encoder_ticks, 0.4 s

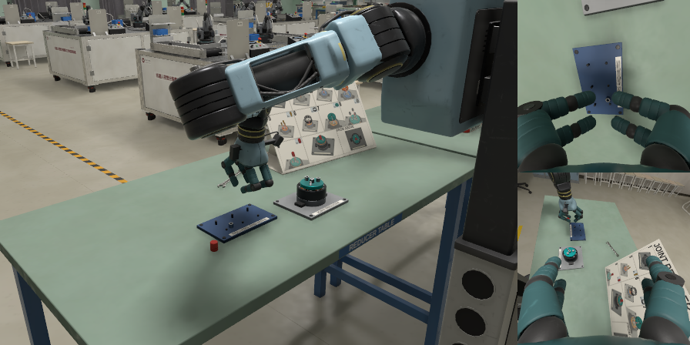R joints 1 65 17 125 -69 74 -141, 418 -216 345, 30 76 -57, 95 -22 21, 112, tips 19 -66 131, 19 66 131, -19 66 131, -19 -66 131. L joints 55 68 -80 128 58 -76 56, 381 228 90, 16 -1 -99, -98 12 -16, 17, tips 19 17 109, 19 -17 109, -19 -18 109, -19 17 108. Torso joints 772. Base. Camera -345 885 525, 67 -64 -37, -70 -72 -1
2058,2791,2245,3472,1268,2886,443,112,19,-66,131,19,66,131,-19,66,131,-19,-66,131,2679,2821,1132,3508,2705,1187,2687,17,19,17,109,19,-17,109,-19,-18,109,-19,17,108,772,0,0,2048

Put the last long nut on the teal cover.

2058,2791,2246,3472,1268,2886,443,112,19,-66,131,19,66,131,-19,66,131,-19,-66,131,2633,2844,1154,3378,2806,1213,2827,17,19,17,109,19,-17,109,-19,-18,109,-19,17,108,772,0,0,2048
